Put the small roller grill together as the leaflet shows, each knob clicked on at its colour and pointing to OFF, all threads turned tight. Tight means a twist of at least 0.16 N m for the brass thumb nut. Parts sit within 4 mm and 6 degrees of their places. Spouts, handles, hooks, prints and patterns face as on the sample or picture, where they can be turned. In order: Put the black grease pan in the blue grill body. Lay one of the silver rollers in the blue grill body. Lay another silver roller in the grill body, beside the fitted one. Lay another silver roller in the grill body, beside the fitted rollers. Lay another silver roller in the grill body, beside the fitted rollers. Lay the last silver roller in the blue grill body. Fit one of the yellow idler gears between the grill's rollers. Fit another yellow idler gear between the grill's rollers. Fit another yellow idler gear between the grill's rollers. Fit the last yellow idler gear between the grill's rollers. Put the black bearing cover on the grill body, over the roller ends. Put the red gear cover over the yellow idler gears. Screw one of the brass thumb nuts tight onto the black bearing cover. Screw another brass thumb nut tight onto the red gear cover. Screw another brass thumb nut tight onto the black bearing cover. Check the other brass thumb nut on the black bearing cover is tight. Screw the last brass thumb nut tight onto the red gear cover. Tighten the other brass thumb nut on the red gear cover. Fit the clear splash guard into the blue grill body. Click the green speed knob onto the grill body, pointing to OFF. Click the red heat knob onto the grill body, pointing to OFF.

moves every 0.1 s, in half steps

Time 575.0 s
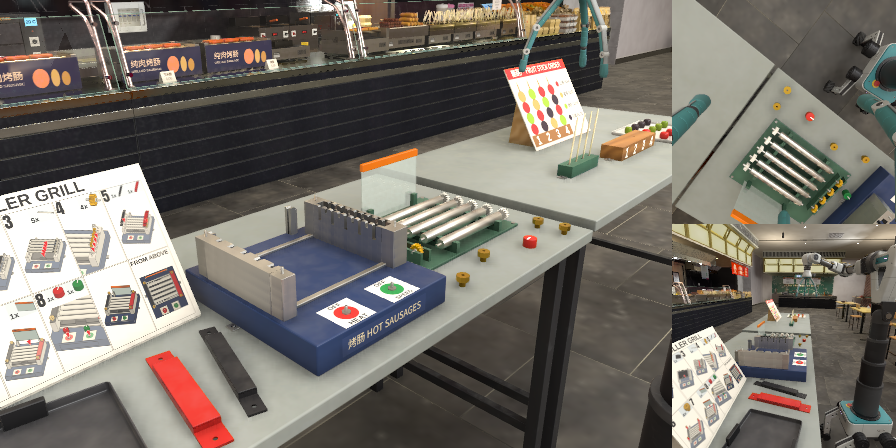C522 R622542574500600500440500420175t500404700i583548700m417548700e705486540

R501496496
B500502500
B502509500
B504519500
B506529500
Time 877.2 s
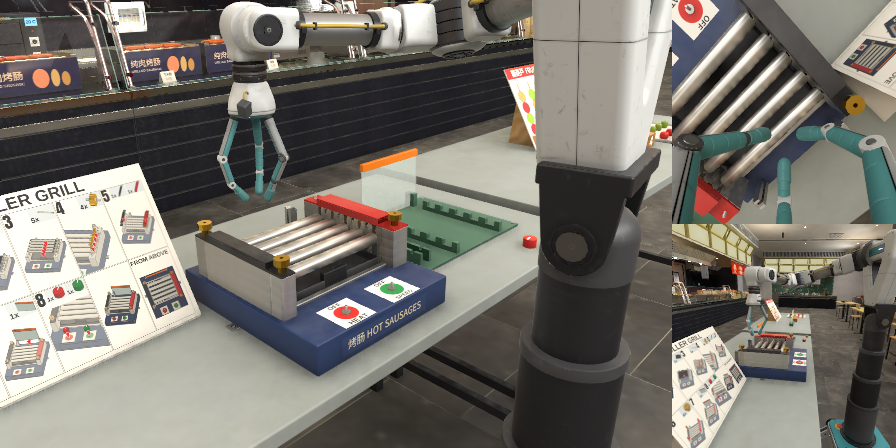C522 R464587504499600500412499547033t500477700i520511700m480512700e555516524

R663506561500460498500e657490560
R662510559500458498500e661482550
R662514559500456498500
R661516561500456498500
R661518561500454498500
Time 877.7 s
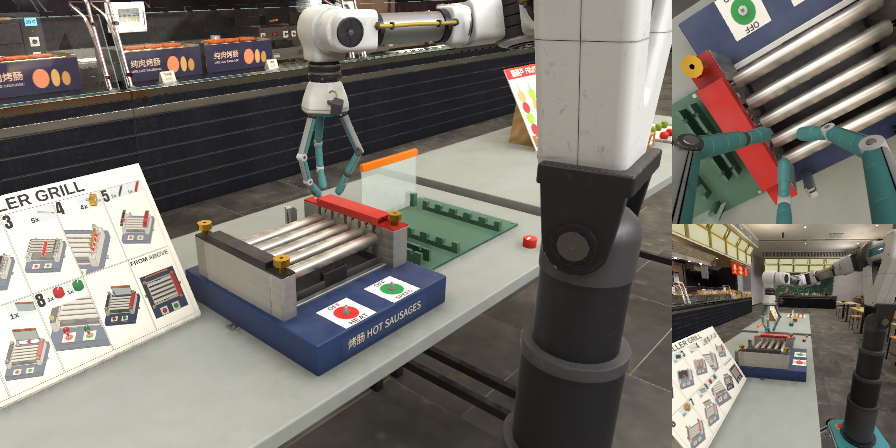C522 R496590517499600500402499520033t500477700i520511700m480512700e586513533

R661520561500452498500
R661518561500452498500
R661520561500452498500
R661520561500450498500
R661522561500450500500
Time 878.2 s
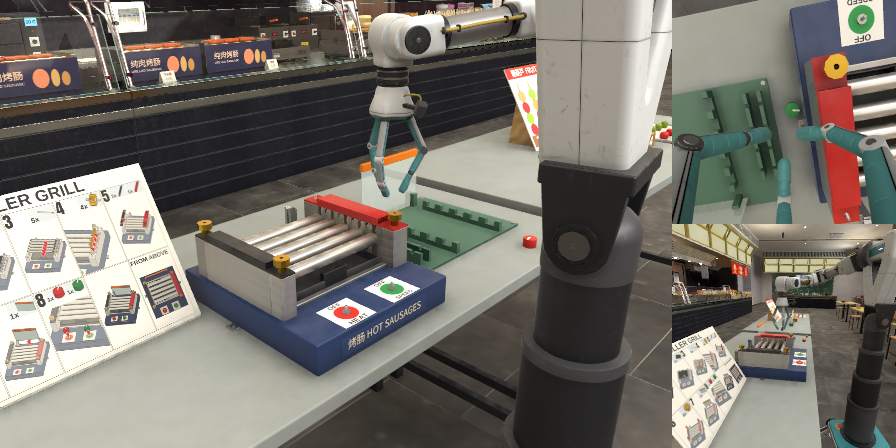C522 R527594529500600500401500488033t500477700i520511700m480512700e618506533

R661524561500450500500
R661524561500450500500
R659524560500450498500
R659524560500450498500
R659524560500452500500
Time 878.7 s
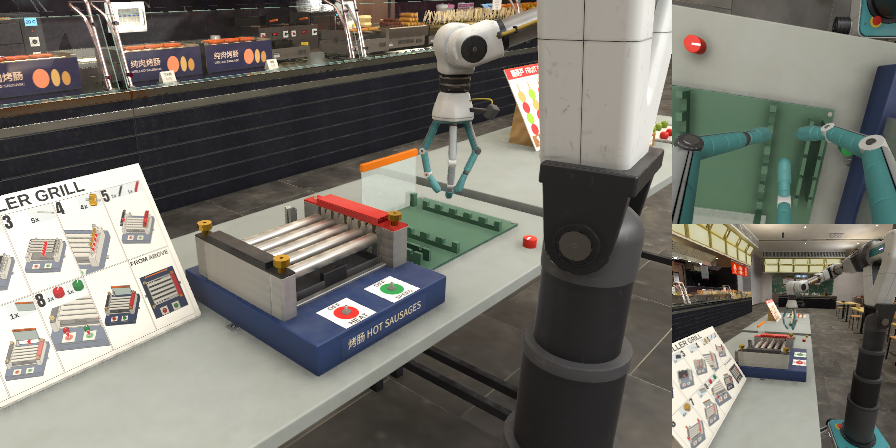C522 R558600542500600500410500456033t500477700i520511700m480512700e643494525

R659526560500452500500
R661528563502454500500
R659530562502456500500e561452454
R659532562502456500500
R657536560502458500500
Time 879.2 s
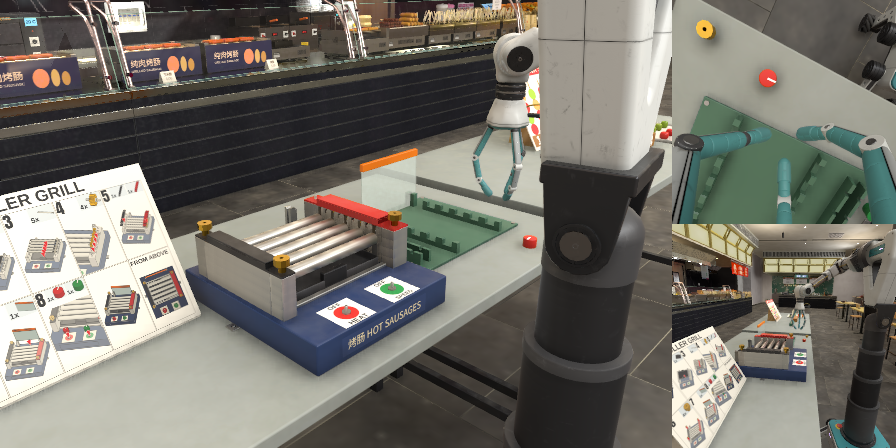C522 R589606554499600500428499431033t500477700i520511700m480512700e657483515

R657540560502460500500
R657544560502462498500
R653550559502464498500
R640558554500468498500
R621564545502472498500
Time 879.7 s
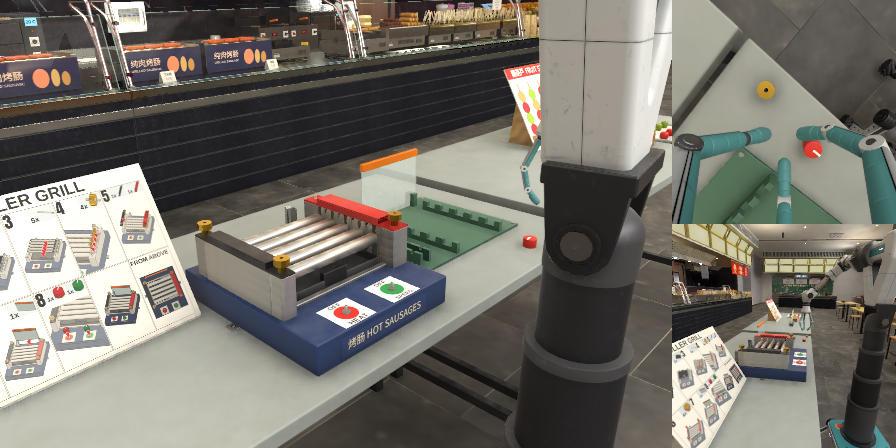C522 R619615566499600499447499415033t500477700i520511700m480512700e660479512

R585562530502480498500
R550554517502486500500
R523534507
R510518501
hold
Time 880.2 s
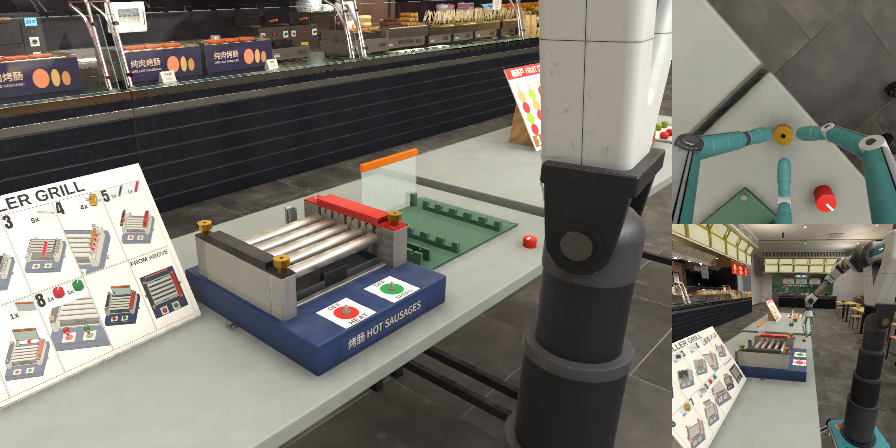C522 R630625570499600500455499411033t500477700i520511700m480512700e658483514

hold
hold
R499500496
R497512495500500498500
R496526497
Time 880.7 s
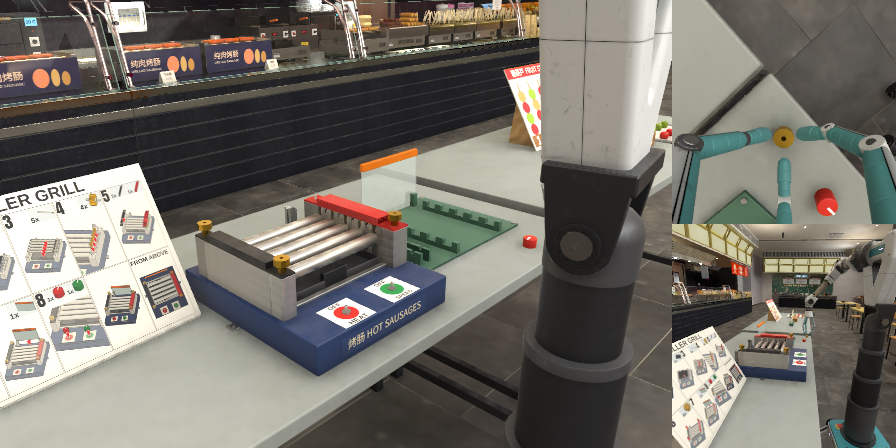C522 R630627570500600500455500410033t500477700i520511700m480512700e657483515

R498536498
R498536498
R501526496
hold
hold
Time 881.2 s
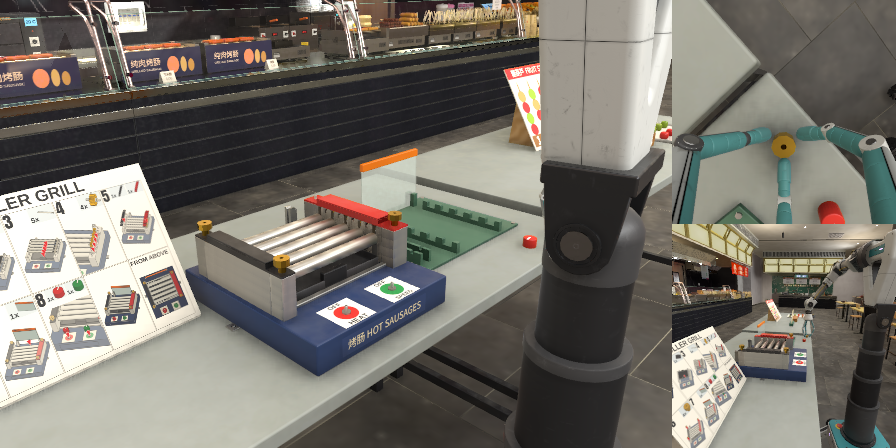C522 R630632570500600500456500410033t500477700i520511700m480512700e655487517

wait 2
Rt500503500i497499500m503498500
Rt500505500i495498500m505497500
Rt500505500
Rt500505500i495497500m505497500
Rt500504499i496497499m505497499
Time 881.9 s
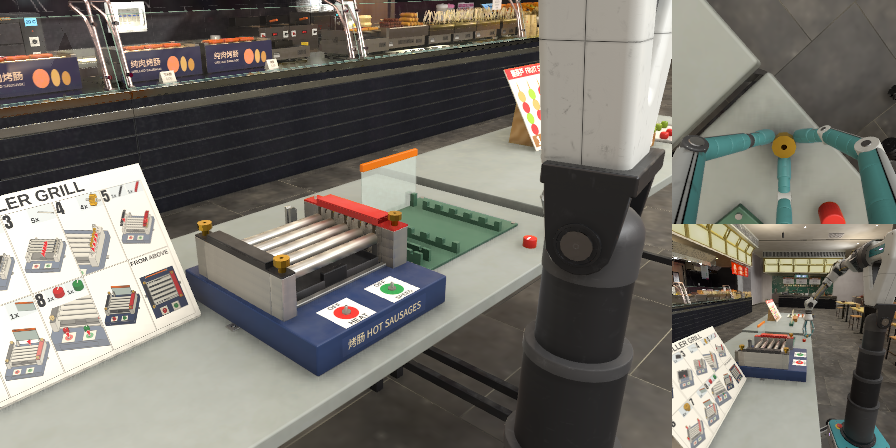C522 R630633570500600500456500410023t500482700i515509700m484509700e655487517

Rt500506498i492495497m508495497
Rt500507497i491495496m509494496
Rt500507497i490495496m510494496
hold
Rt500507498i490494497
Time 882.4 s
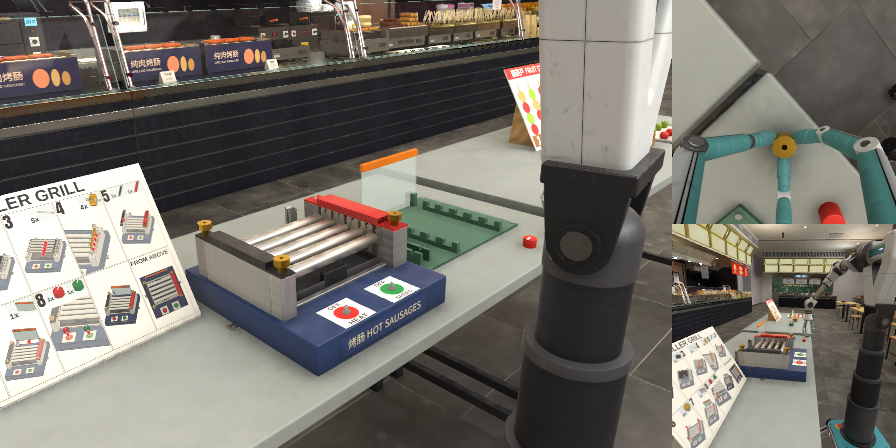C522 R630633570500600500455500410021t500483699i514509699m485508699e655487517

Ri490494496
Rm510495496
Rt500508498m511495496
R500492498
R500478498i489494496
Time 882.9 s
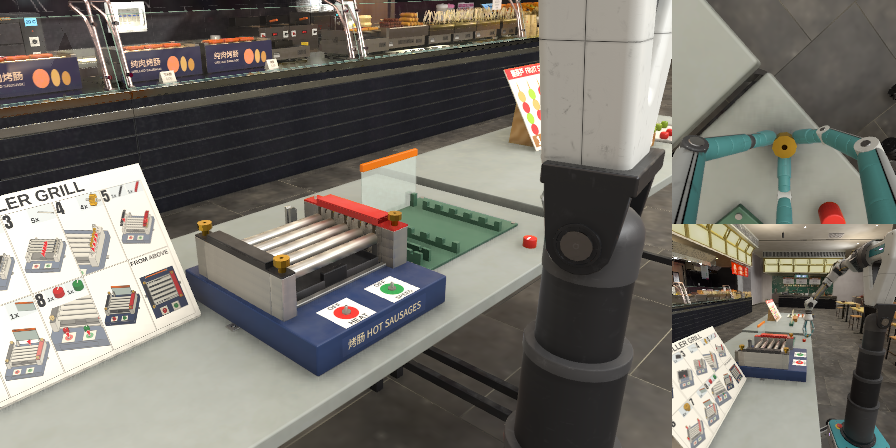C522 R630633570500600500456500410020t500484699i515509699m486509699e655487517

R497458495m510494496
R479434491500492500500
R454414486500482500500
R418406481500472500500t500508498i487493496m512493496e521476481
R384408474500462500500t500509497i486492495m513493495e512490489
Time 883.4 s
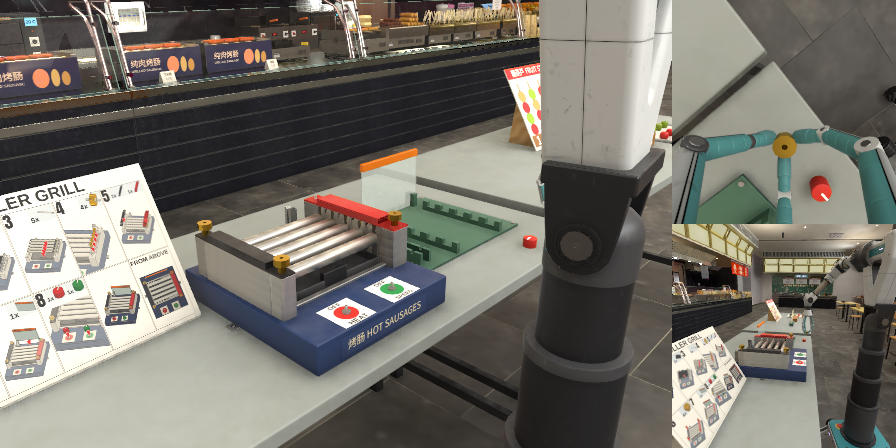C522 R625621569500600500462500408020t500484699i515509699m486508699e658481514

R361418469500454500500e500504500
R349426467500448500500
R343434464500444500500
R339440464500440500500
R337444463500438500500
